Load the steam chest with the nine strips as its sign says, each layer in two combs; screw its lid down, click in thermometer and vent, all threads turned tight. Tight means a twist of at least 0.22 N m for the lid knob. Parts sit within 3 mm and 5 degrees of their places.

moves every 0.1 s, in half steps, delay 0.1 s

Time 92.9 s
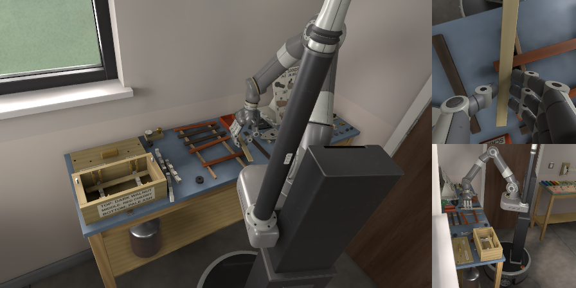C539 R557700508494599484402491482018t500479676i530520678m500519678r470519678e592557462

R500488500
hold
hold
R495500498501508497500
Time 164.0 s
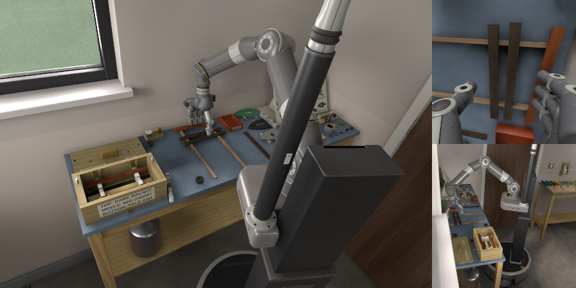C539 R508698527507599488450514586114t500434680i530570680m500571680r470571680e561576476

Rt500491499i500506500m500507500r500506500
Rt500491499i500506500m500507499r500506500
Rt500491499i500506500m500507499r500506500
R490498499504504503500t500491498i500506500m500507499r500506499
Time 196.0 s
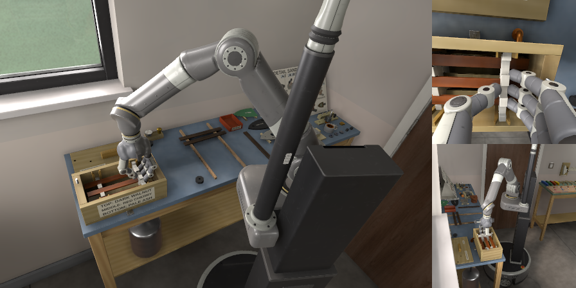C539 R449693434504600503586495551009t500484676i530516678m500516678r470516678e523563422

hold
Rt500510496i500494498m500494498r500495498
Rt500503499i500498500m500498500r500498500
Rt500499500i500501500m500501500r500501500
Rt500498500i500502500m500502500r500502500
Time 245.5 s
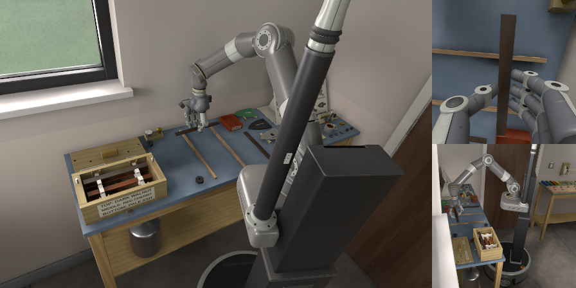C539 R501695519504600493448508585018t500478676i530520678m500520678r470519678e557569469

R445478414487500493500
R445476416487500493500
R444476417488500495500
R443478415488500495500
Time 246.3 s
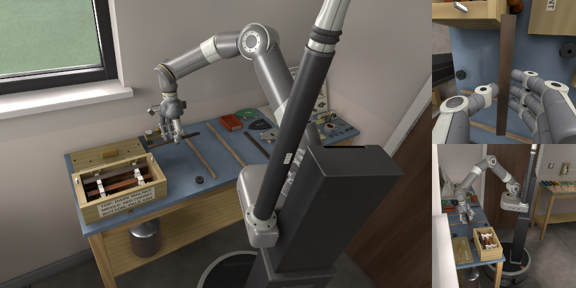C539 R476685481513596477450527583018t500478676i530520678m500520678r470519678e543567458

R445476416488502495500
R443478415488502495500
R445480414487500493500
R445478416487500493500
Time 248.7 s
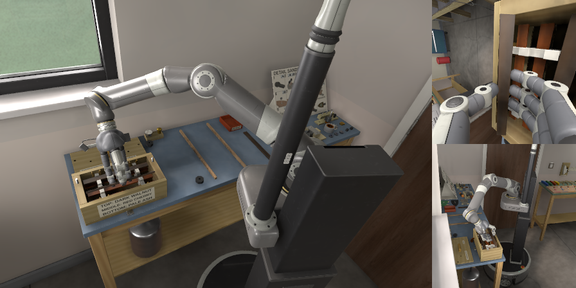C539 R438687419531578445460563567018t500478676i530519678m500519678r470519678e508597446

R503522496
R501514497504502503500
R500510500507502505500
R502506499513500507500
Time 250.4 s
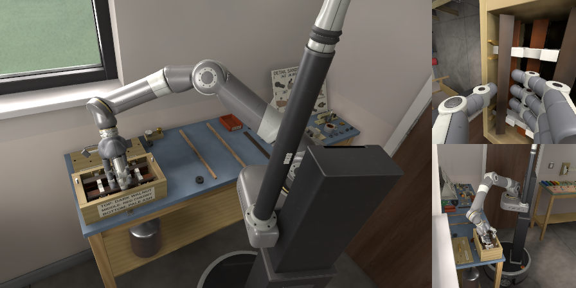C539 R438691419526584452458555572026t500474676i530523678m500523678r470523678e509593444

Ri500501500r500501500
R500496500
Rm500501500
hold
R500496500
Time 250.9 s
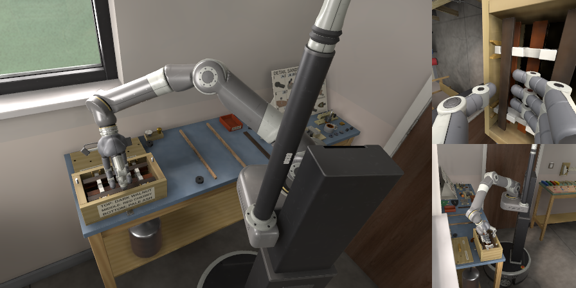C539 R437690419526584452458555572027t500474676i530524678m500523678r470524678e509592444

R500478500
R500456500
R502434499
R502424499
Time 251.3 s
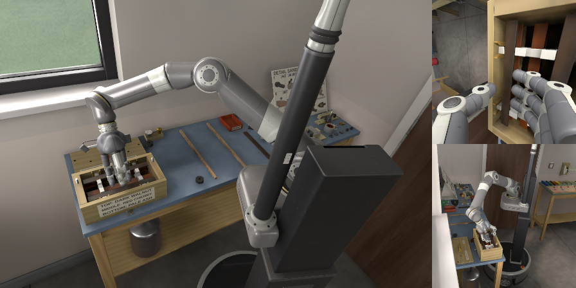C539 R437685420526584452458554572028t500474676i530524678m500524678r470524678e510590444

R500430500
R500448500
R500472500
hold
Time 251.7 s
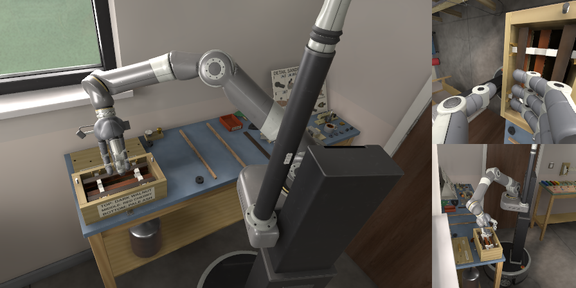C539 R437670420526584452458554573028t500474676i530524678m500524678r470524678e514583442

R502500499
hold
Ri500501500r500501500
Rt500491503i500515503m500509503r500514503
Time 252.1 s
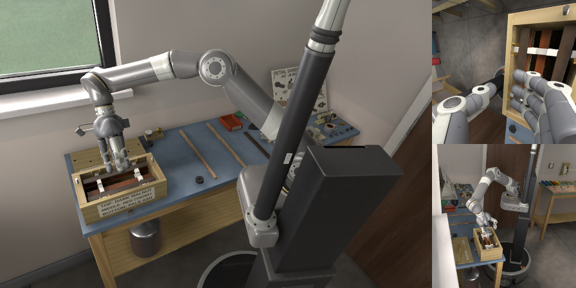C539 R437669419526584452458555572028t500474676i530524678m500524678r470524678e513583442

Rt500469507i500547504m500531506r500547504
Rt500448504i500576493m500552503r500576493
Rt500443497i500582478m500556497r500582478
Ri500559475m500540494r500558475
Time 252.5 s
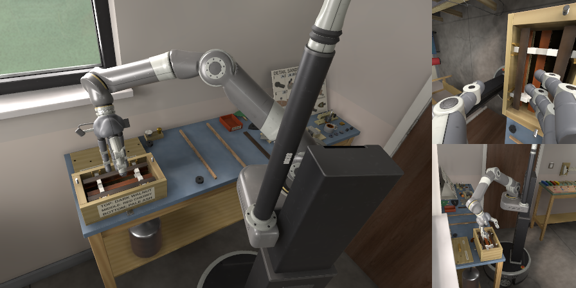C539 R437669419526584452458555572098t500441683i530580681m500561684r470580681e513584442

Rt500476493r500530481
Rt500488496i500511491r500512491
hold
R500496500t500502499m500496499
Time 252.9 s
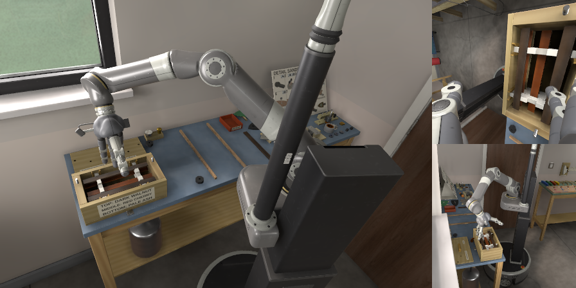C539 R437670419526584452458555572153t500408676i530622660m500591679r470624657e513584442

R501478502t500512500m500488500
R507458505501498502500m500489499
R528448523501492506500t500510499m500490499
R552454542501486511500t500508499m500490499
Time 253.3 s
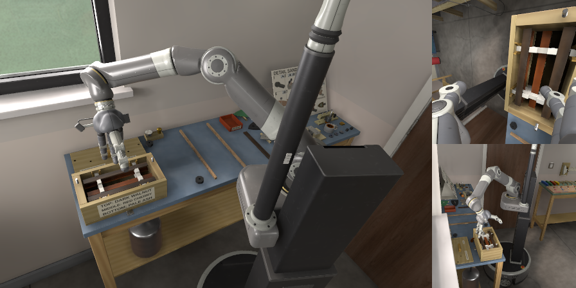C539 R439664420526584453456554572138t500418677i530621660m500579679r470625657e515581441

R569478561500480513500t500507500m500489500
R580504568501476515500t500506500m500488500
R580520568503476514500t500507500m500488500
R580524568503476514500t500507499m500488500e564464527
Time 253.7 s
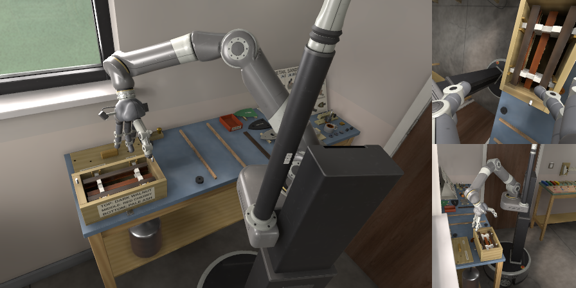C539 R454661434523588458440547564117t500426677i530621660m500566678r470625657e528569445

R580528568503476514500t500508499m500488500
R580528568503476514500t500508499m500488500
R579528566503476514500t500508500m500488498
R579528566505476513500t500509500m500488492
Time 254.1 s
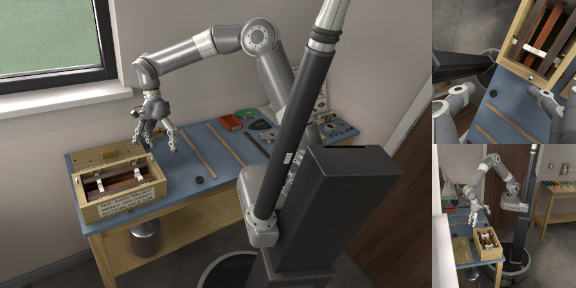C539 R473668451519591464422536551091t500436676i530621660m500550678r470625657e545560451

R580528568504476512500t500510500m500488487
R580526568504476512500t500510500m500487485
R580528568504476512500t500510500m500489489
R579528566506476511500t500510497m500489494
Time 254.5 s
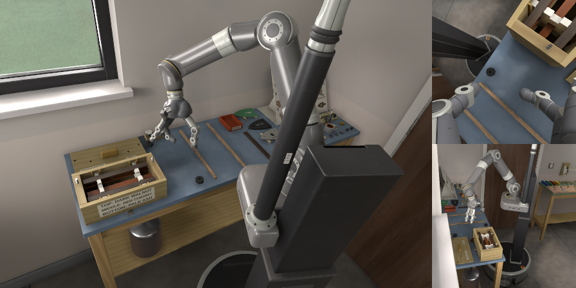C539 R489673464516594469412528538067t500445676i530621660m500535664r470625657e554557453

R579528566506476511500t500512490m500491498
R581528566506474511500t500512486m500494500
R584528564506474511500t500512485m500497500
R584528559506474511500t500511490
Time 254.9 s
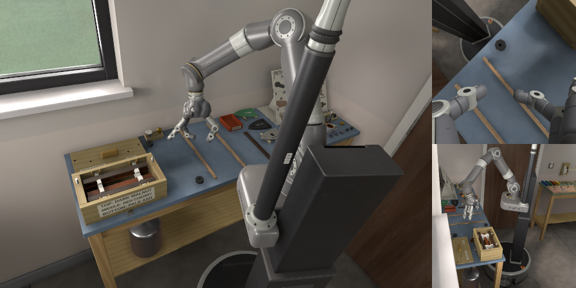C539 R506680479513596476404519521043t500460666i530621660m500525660r470625657e564555454

R587530555507474510500t500508495
R589530552507474510500t500507499
R593528550507474510500t500505500
R594528547507474510500t500497502m500496499
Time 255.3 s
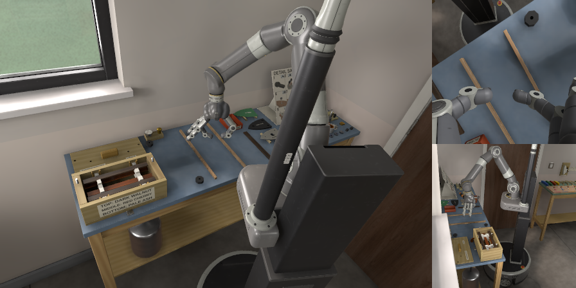C539 R526687491509598482401510502032t500470658i530621660m500525660r470625657e574553455

R595528542507474508500t500503500i500505496m500499500
R596528539508474507500
R599528535508476507500i500503497m500502500
R600528530508476507500
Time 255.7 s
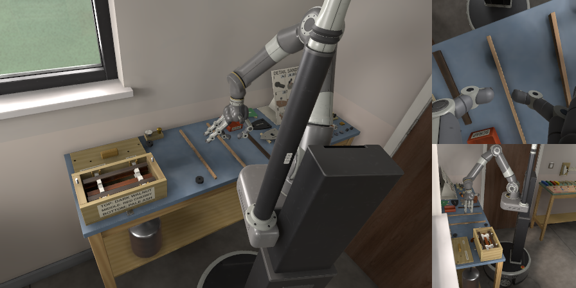C539 R547693500506599489402504482029t500472658i530625657m500523660r470625657e585552456

R601528527508474507500m500501500
R600528526507474505500
R598528522509476504500
R594526518509478504500
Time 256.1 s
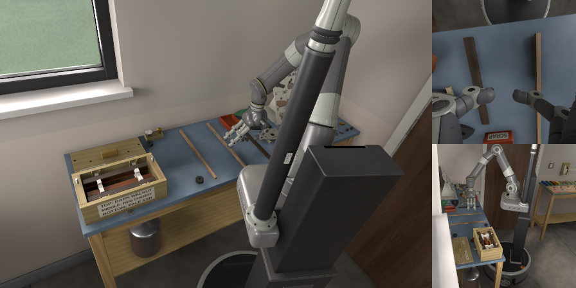C539 R569699507502600495407500463029t500473658i530625657m500525660r470625657e596553456

R576520511506482503500
R555512509505486502500
R528506505
R507502501
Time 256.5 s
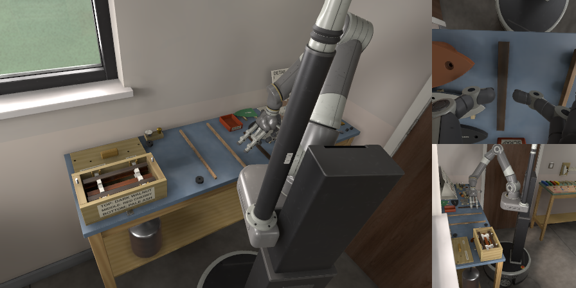C539 R584703509499600500412500452029t500473658i530625657m500525660r470625657e607554455

hold
hold
R490510519
R479522536e502528538
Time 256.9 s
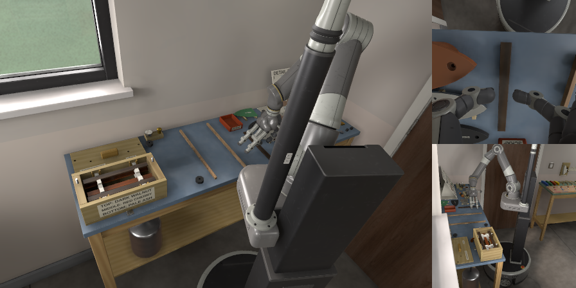C539 R583704510500600500412500452029t500473658i530625657m500525660r470625657e606555457

R478534539500498500500e500534546
R484538529500498500500e496532543
R492538515
R498534505
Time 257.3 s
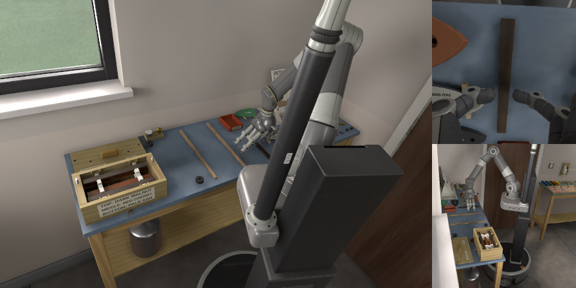C539 R580711517500600500413500451029t500473658i530625657m500525660r470625657e606561464

R500520500
hold
hold
hold
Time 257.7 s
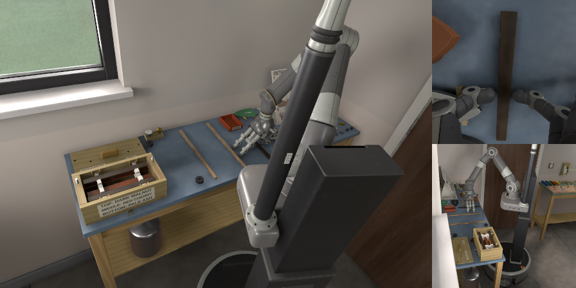C539 R580715517500600500413500451028t500473658i530625657m500525660r470625657e606564468

Rt500504500m500496500
Rt500505500m500495500
Rm500495500
Rt500504500m500495500
Rt500503500m500495500
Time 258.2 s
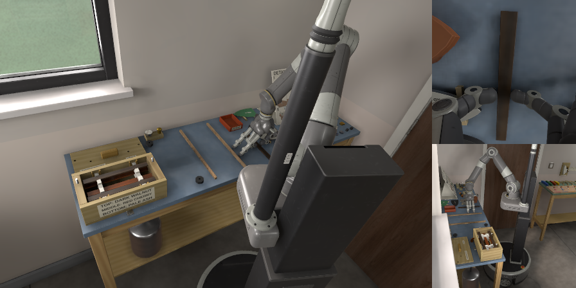C539 R580715517500600500413500451021t500477658i530625657m500520660r470625657e606564468

Rt500503500m500495500
Rt500499499i500499501m500498499
Rt500501498i500494505m500496497r500497503
Ri500493506r500492506
R500492500t500503499i500493506m500495498r500492506
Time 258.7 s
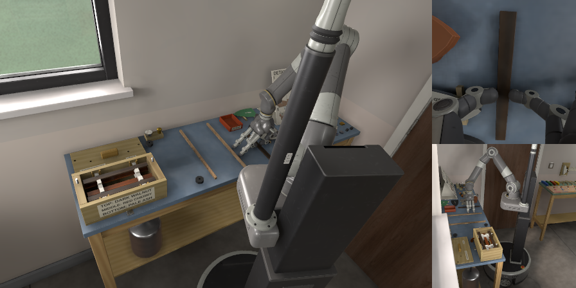C539 R580715517500600500413500451017t500478658i530624658m500517660r470624657e606564468

R500482500i500492506r500492506
R500472500i500492506r500492506
R500462500t500503499i500492506r500492505
R502458499t500504499i500492505r500492505
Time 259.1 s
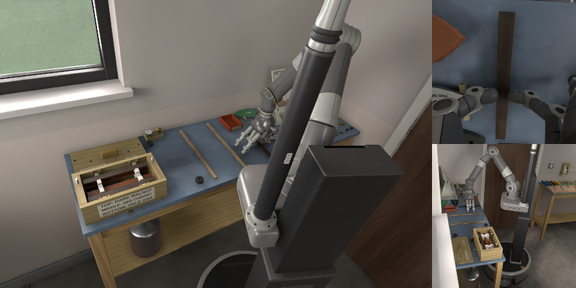C539 R580710517500600500413500451015t500478658i530613666m500516660r470613666e606560464

R500462500i500493505r500492505
R500478500i500495503r500493504
Ri500496502m500495498r500493504
R500500500t500503498i500499501
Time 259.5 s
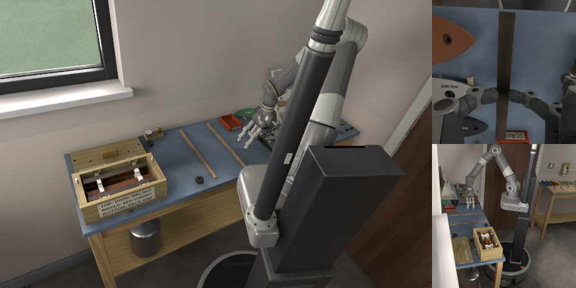C539 R580703517500600500413500451015t500479658i530606671m500517660r470605671e606558460

Ri500498501
R496498497
R480496488500506500500i500500499
R460492476500512500500i500499500
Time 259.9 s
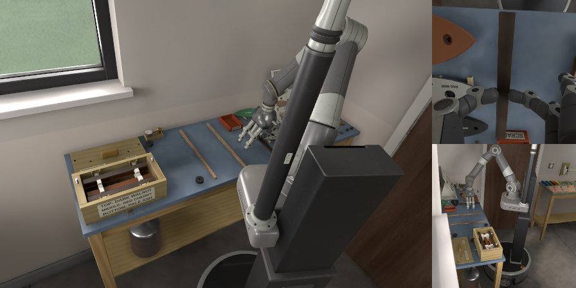C539 R579703517500600500413500451015t500479658i530603673m500517660r470600673e606558460

R439486463500518500500i500498501
R422482451500524500500
R413482445500526500500
R410482442500528500500
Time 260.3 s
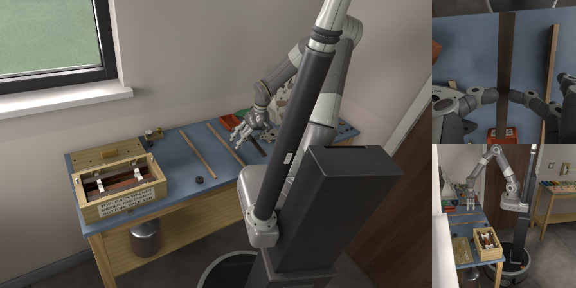C539 R564700508500600500406500466015t500479658i530601673m500517660r470600674e595552455

R408480443500528500500
R408480443498528501500
R408482443498528501500
R411482444499528503500
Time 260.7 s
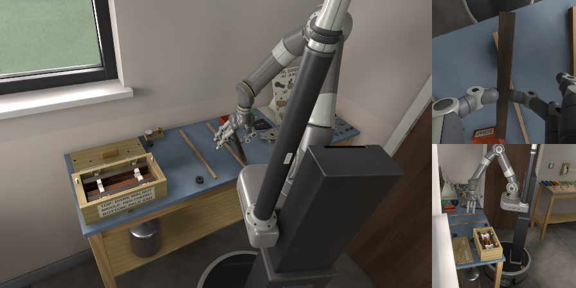C539 R544696495500600500401500487015t500479658i530601674m500517660r470600674e583548449

R411480444501528502500
R410480442500526500500
R408480443498526501500
R408482443498528501500
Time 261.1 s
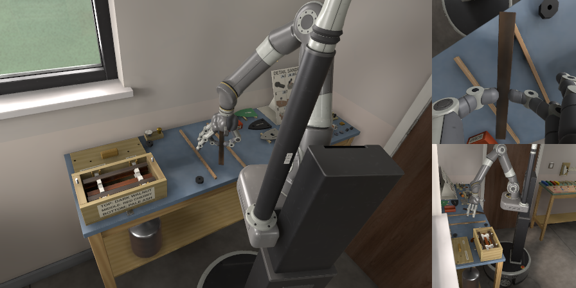C539 R527692484500600501400500505015t500479658i530601674m500517660r470600674e576547444

R409482445499528503500
R408482443499528503500
R408480443501528502500
R409480445500528500500
